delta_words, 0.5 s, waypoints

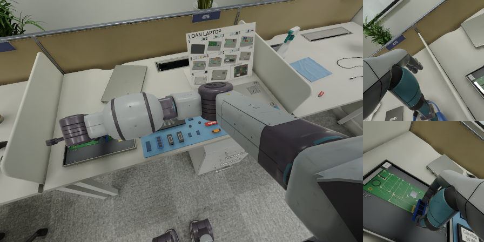R -364 618 317, -2 100 -3, -25 2 97, 26, tips 21 25 153, 22 87 155, 9 55 79. L -706 410 271, 0 100 0, 29 0 -96, 119, tips 21 13 152, 30 -130 154, 6 -130 154. Base. Head -17 58. Camera 1432, 0 85 53, 100 0 0

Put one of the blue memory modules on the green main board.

R left 111 down 8 away 19 cw 1 tipleft 2 close 15t501512498i502489497m500500500 L right 0 tipaway 0 B500499500 E504500
